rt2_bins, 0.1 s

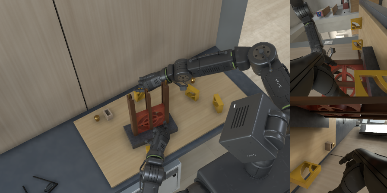R 655 -6 135, 75 10 -65, -14 99 0, 51, tips 13 -4 104, 13 83 105, 5 37 62, -8 34 56, -18 33 50. L 453 64 102, 89 -13 -44, -9 89 -45, 62, tips 12 11 103, 13 -90 103, 5 -36 62, -9 -34 55, -18 -33 50. Base. Camera -170 422 1304, 53 -27 -80, -52 -85 -5

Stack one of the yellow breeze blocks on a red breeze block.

0 128 128 127 128 128 128 93 128 128 128 128 128 128 128 128 128 128 128 128 128 128 128 128 128 128 128 128 128 61 128 128 128 128 128 128 128 128 128 128 128 128 128 128 128 128 128 128
